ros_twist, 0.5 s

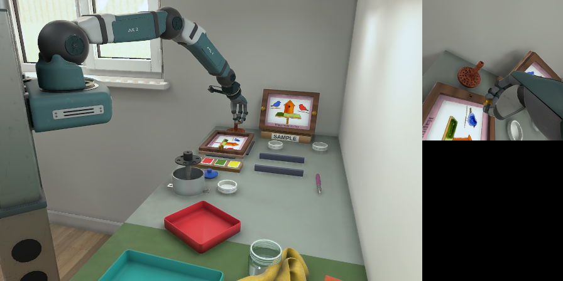R 764 251 95, -1 0 -100, 95 31 -1, 9, tips 15 35 124, 25 59 125, 6 58 124. Base. Camera -59 -914 507, 48 81 -34, 86 -51 0

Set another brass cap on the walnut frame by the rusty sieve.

twist: {linear: {x: 0.001, y: -0.005, z: 0.000}, angular: {x: 0.00, y: 0.00, z: 0.00}}
gripper: {position: 0.000}
thumb: {thumb_x: 0.000, thumb_y: 0.000, thumb_z: 0.000}
index: {index_x: 0.000, index_y: 0.000, index_z: 0.000}
middle: {middle_x: 0.000, middle_y: 0.000, middle_z: 0.000}
cmd_vel: {linear: {x: 0.045, y: 0.001}, angular: {z: 0.120}}
